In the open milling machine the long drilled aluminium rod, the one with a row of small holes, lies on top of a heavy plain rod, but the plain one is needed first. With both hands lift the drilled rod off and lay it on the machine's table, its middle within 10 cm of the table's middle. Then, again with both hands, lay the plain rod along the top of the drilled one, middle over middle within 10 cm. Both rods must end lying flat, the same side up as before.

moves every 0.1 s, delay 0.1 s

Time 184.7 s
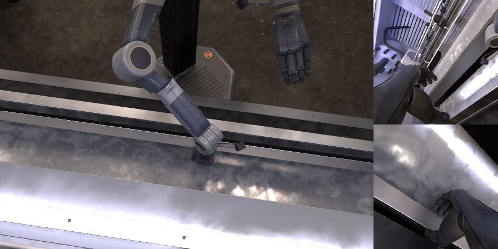C568 R522788342509576564488564424041t515517625i521577626m504569623r487575622l473576609e466687368 L568693367536587466514531594076t515499625i521408626m504407625r488407622l473409609e618660454

R501508507503500499500
R501509508504499499500t499490499i501505500m500522503
R501510509505499499500t500490499i501506500m500523503
R501511510m500524503r500501500
Rt500489499
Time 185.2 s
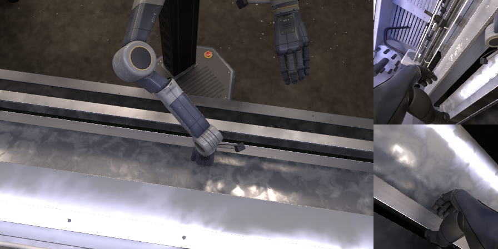C568 R522788342509576565488565425040t515517624i521576625m504569623r488574621l473576609e467688369 L568693367536587466514531594076t515499625i521408626m504407625r488407622l473409609e619660454

Ri501507500m500526502
Rt500488500m500527503r500502500
Ri501508500m500528502
Rt499487500m499529503
R501510510i500509501m499530503r500503501
R501508508503499499500m499531503
R500506506501499499500t500487499m499532502
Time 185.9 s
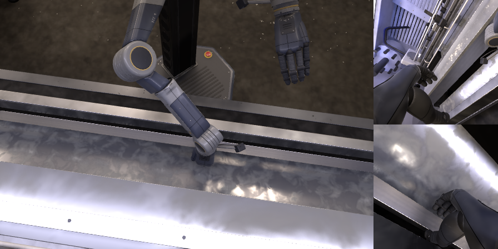C568 R522788342509576565488565425042t515517624i521577625m504570624r488575622l473576609e467688368 L568693367536587466514531594076t515499625i521408626m504407625r488407622l473409609e619660454

R500503503500499499500i501509500
R499501501t501485499m500532501
R499500500499500499500i501509500m500533501
R499499498499500499500t500482499
R499498497t500481499m500533500r500499499
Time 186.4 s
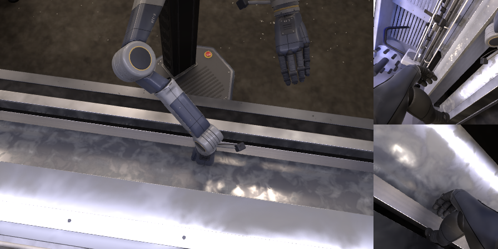C568 R522788342509576564488565425041t516519624i521579625m504572625r488577622l473576609e467688369 L568693367536587466514531594076t515499625i521408626m504407625r488407622l473409609e618660454

R499498497t500480499
Rt499493500i500499500m499513501r500502500l500504500 L500500501
R500499498t499506499i499492499m500503500
Rt500519496i499485498m500498500r500502500
Rt502526493i499483497m500496499
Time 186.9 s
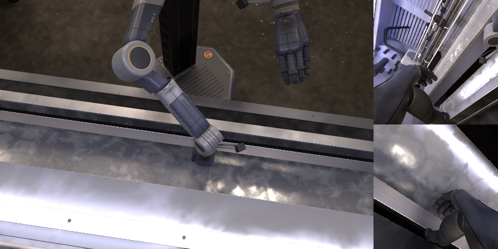C568 R522787341509576564489565425034t516524623i521573625m504573624r488578622l473580609e466688369 L568693367536587466514531594076t515499625i521408626m504407625r488407622l473409609e618660454

R501499499501500499500t499492501i500505500m500506501
R508493493501501498500t499482503m500509501
R516487486501503496500m500510502e515502497
R519485483502503496500i500504501m500507502e520503497
R519485482502503496500m500501500e521504498
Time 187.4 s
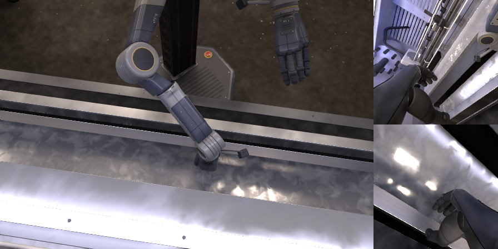C568 R527783335515574566489567427047t515517624i521578625m504581626r488578621l473580609e471688368 L568693367536587466514531594076t515499625i521408626m504407625r488407622l473409609e619660454

R519485483501504496500m500498499
R517485484501504496500m500497499
R511491491
hold
hold
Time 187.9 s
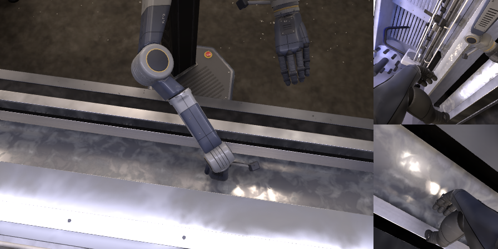C568 R535777328522572566489569429047t515516624i521578626m504578625r488578621l473580609e478689368 L568693367536587466514531594076t515499625i521408626m504407625r488407622l473409609e619659454

R499499502
hold
Rt500497501i500504501m500495498r500499500
Rt500489501i498513501m500483489r500488496l501493500
Rt500479500i496522499m501470471r501467476l504473492
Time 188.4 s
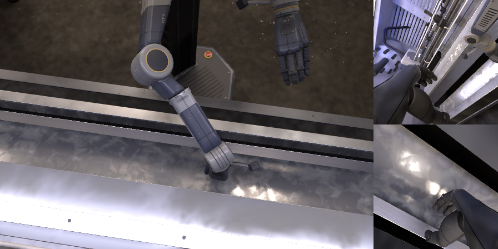C568 R535777328522572566489569429050t515512625i521582627m504572622r488575621l473579609e478689368 L568693367536587466514531594076t515499625i521408626m504407625r488407622l473409609e619659454

Rt500476498i495523497m502471456r502464457l506459471
Rm502485464r500476454l504467455
Rt500491498m501495479r500494469l502485462
R500499501500500499500m500499492r501500489
Rr501500498
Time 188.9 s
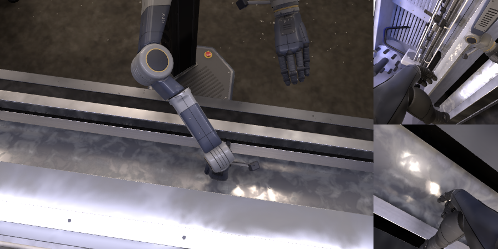C568 R535777328522572566490569429071t515488623i516605624m506544576r489540569l478538563e478689368 L568693367536587466514531594076t515499625i521408626m504407625r488407622l473409609e619660454

R500499502r501500498l501500498
Rl501500498
Rr500500498
Rr500500498
Rl500501499
hold
Rt500511502i499488502
Rt500517502i499482502
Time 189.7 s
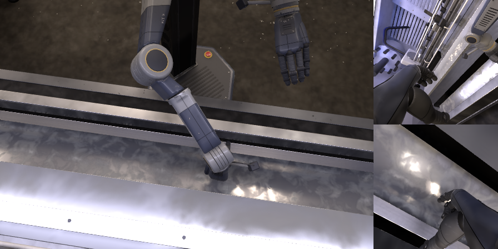C568 R535777328522571566490569429071t515488623i516605624m506543575r490540566l479539560e478690368 L568693367536587466514531594076t515499625i521408626m504407625r488407622l473409609e619660454

hold
Rt500511500i500488500
Rt500509500i500490500
Rt500511500i500489500
Rt500511500i500495500
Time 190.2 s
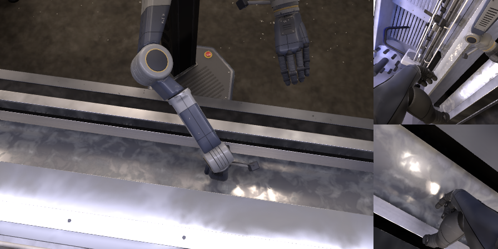C568 R535777328522571566490569429039t515509625i515582626m506543575r490540566l479539560e478690368 L568693367536587466514531594076t515499625i521408626m504407625r488407622l473409609e619660454

Ri500495500
Rt500503499i501492499m500500499r500500499l500500499
Rt500498500i500498500m500501500r499500500l500500499
Rt500505499i500494499r499500500
Rt501519496i502483496m500500498r500500498l500501498
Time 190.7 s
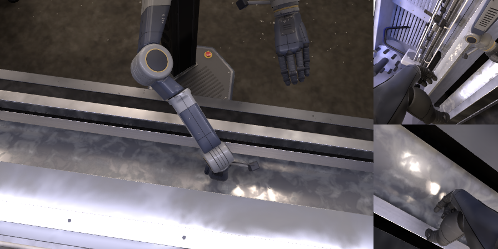C568 R535777328522571566490569429027t515517625i515574625m506543574r490540566l479539559e478690368 L568693367536587466514531594076t515499625i521408626m504407625r488407622l473409609e619660454

R502500503t500502500i500501500m500500501r501500500l500500501
R507503506500501499500m500500501
R513506508501502498500l500500501
R515507509501503498500
R515507510501502498500
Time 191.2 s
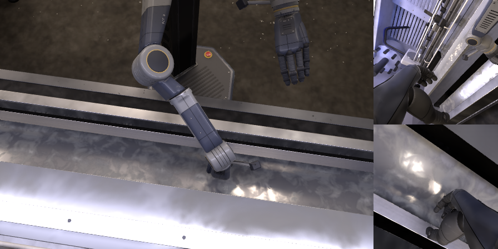C568 R538780330525570567490570430024t515520624i515574625m506544575r491540566l478539560e480692368 L568693367536587466514531594076t515499625i521408626m504407625r488407622l473409609e619660454

R514507510501502497500
R514507510501503497500
R514507510501502498500e510505502
R514507510501502498500e510505502
R514507509501503498500e510507502
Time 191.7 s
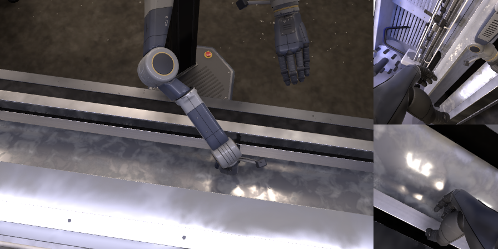C568 R547784334531567567490572432025t515519625i515575625m506544575r491540566l478539559e483695369 L568693367536587466514531594076t515499625i521408626m504407625r488407622l473409609e619659454

R512506508501502498500
R506503505
hold
hold
R500501505
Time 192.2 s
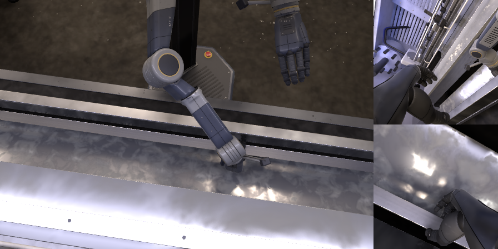C568 R551786337534566567490574433025t515519625i515575625m506544575r491540566l478539559e485697369 L568693367536587466514531594076t515499625i521408626m504407625r488407622l473409609e619660454

R501503508
R501504509499500500500
R501504509498500500500
R501504506497500500500
R501503505t500501500
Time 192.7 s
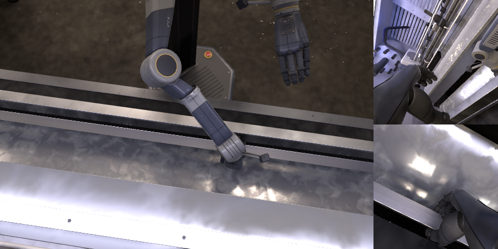C568 R551789340534567566490572432024t515520625i515575625m506544575r491540566l478539559e482697369 L568693367536587466514531594076t515499625i521408626m504407625r488407622l473409609e619660454

R500502505498500500500i500499500
R500502506498500500500
Ri499500500
R501501504
R501501504500500501500
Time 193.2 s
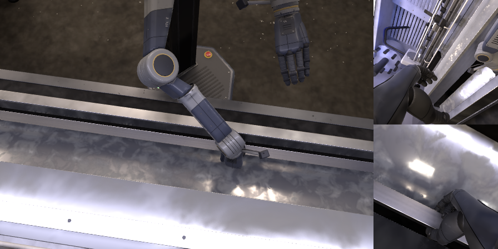C568 R551790340534569564490570429021t515522624i515572625m506544575r491540566l478539559e481697369 L568693367536587466514531594076t515499625i521408626m504407625r488407622l473409609e619660454

Rt500499500
Ri499502501
Rt500507499i500495500m500500499
Rt502523494i503479494m500500497r499500498l501500498
Rt504537486i506465485r499500497
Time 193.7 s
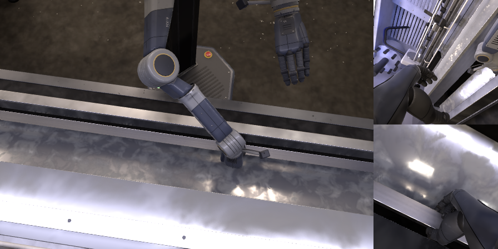C568 R551790340534570563489570429019t515523624i515571626m506544573r490540565l478539559e482697369 L568693367536587466514531594076t515499625i521408626m504407625r488407622l473409609e619660454

Rt504540483i506461482m500500497l501500497
Rt505541483i507461482m500500497r500500497
Rm500500497r500500497l501500498
Rm500500497l500500498
Rm500500497r500500497l500500498
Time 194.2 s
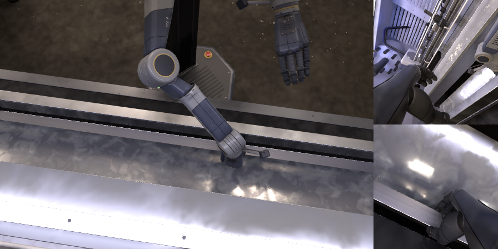C568 R552790340534570563489570429017t515525624i515569625m506544569r490540561l479540555e482697369 L568693367536587466514531594076t515499625i521408626m504407625r488407622l473409609e619660454

hold
Rm500500497r500501497l500501498
hold
Rm500500497r500501498l500501498
R500498502
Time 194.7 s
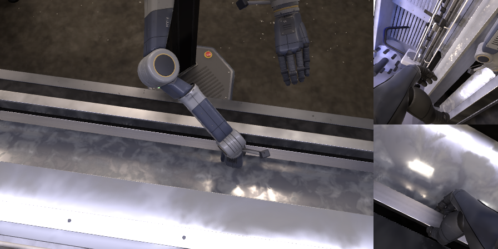C568 R552790340534570563490570429017t515524624i515569625m506544565r490541558l478541552e482697369 L568693367536587466514531594076t515499625i521408626m504407625r488407622l473409609e619660454

R499496501
R499495500t505540482m500501499r500501499l500501499
R499493498
R499492497
R499490495t505538483r500502499
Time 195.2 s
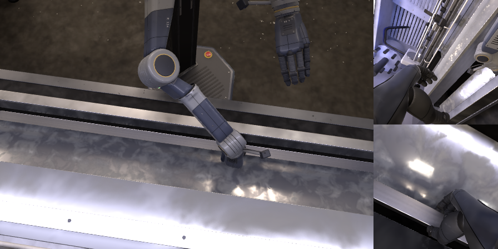C568 R552789340533569564490570429017t514526624i514571625m506545563r490542556l478542551e482696369 L568693367536587466514531594076t515499625i521408626m504407625r488407622l473409609e619660454

R498489494i508458481
R498489494
hold
hold
hold
R499490494
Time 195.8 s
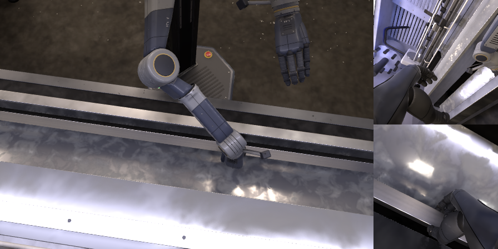C568 R551788340533569564489570430016t514527624i514572625m506545563r490543556l478542551e481696369 L568693367536587466514531594076t515499625i521408626m504407625r488407622l473409609e618659454

R499488493499501499500
R499486492
R499486492
R499488493
hold
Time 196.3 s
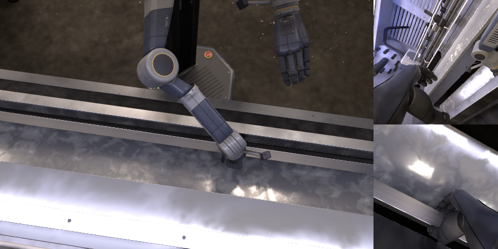C568 R551786338534569564489570429016t514527624i514572625m506545563r490543556l478542551e481695369 L568693367536587466514531594076t515499625i521408626m504407625r488407622l473409609e618659454

R499491492500501499500
R498490488t505536484i508457480
R497489484499502499500
R498490485
R498488488
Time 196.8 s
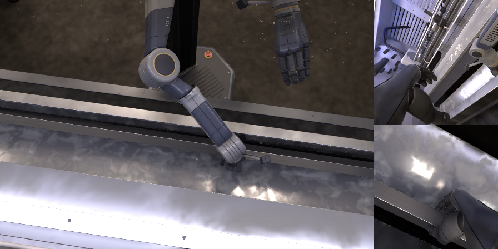C568 R550785334535569564489571430016t514528623i515572625m506545563r490543556l478542551e483696369 L568693367536587466514531594076t515499625i521408626m504407625r488407622l473409609e619659454

hold
R499491495498501499500t505534485i507458481
hold
hold
R499490494
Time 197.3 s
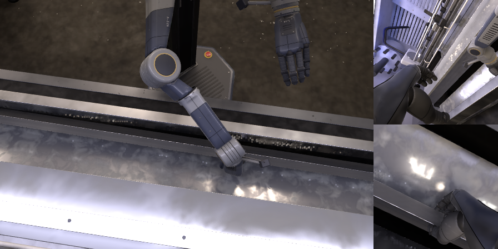C568 R550784333535569564489571430015t514528623i515572625m506545563r490543556l478542551e483696369 L568693367536587466514531594076t515499625i521408626m504407625r488407622l473409609e619660454

R499487491
R498484489498501498500
R497484489e502494498
R495485491e501493498
R492486493e498495498
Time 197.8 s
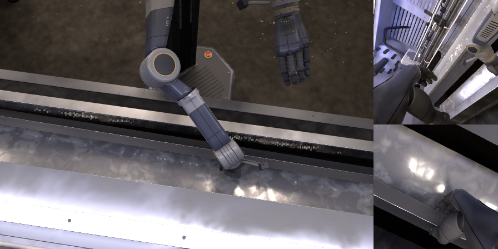C568 R549781329536568563490571430015t515529623i515573625m506545563r490543556l478542551e483694368 L568693367536587466514531594076t515499625i521408626m504407625r488407622l473409609e619659454

R488489494499501499500e494497499
R484492495e493498499
R481496496499501501500t502533486e493499500
R478498496e493500500
R478498496498501501500e492500499
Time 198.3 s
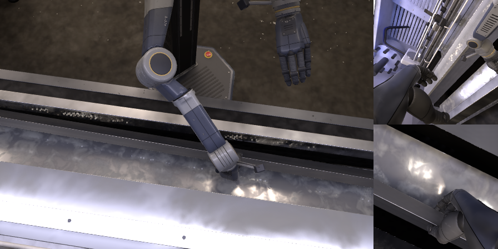C568 R545780328537568563490571430015t517529623i516573626m506545563r490543556l478542551e478694368 L569693367536587466514531594076t515499625i521408626m504407625r488407622l473409609e618659454

R478498495497501501500e491499499
R480498495496501502500e491498499 L500499502
R482497495495501502500e491496499
R484496494493501502500e490494499
R485494493492501502500e489492499
